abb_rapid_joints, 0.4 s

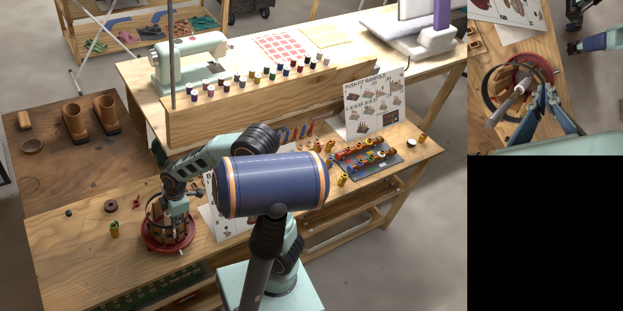R joints -39 16 1 126 -3 35 123, 334 238 192, 6 1 -100, -99 -15 -6, 3. Torso joints 376. Base. Camera -443 394 1378, 63 -28 -72, -33 -94 8
MoveAbsJ [-38.8,16.0,0.6,126.4,-3.3,35.0,123.4], vmax, fine, tool0;
g_MoveTo 3.0;
Set_torso [376.5];
Set_base [0.0,0.0,0.0];

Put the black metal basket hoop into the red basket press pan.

MoveAbsJ [-39.1,17.6,0.3,127.1,-3.7,32.3,123.9], vmax, fine, tool0;
g_MoveTo 0.0;
Set_base [-0.1,0.1,0.0];
